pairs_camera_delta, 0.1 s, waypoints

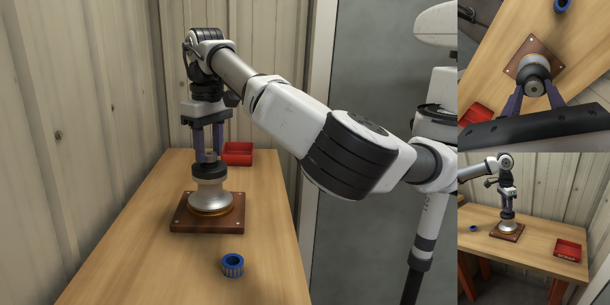R -43 1 690, 1 93 36, -64 28 -71, 44. Camera 1249, -1 -94 -35

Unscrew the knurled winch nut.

position x=+0 y=+0 z=+0
